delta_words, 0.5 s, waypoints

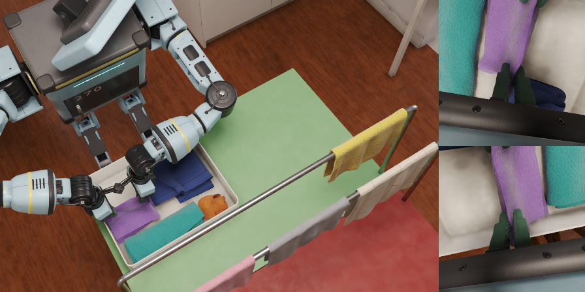R -411 1494 598, 21 98 7, 51 -5 -86, 8. L -324 1496 646, -16 97 -17, -51 6 86, 9. Base. Camera 2372, -4 87 49, 100 4 0

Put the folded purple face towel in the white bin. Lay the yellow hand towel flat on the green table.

R left 5 down 4 away 7 tipnear 1 cw 1 close 2 L left 3 down 4 away 7 tipnear 1 close 4 B500500500
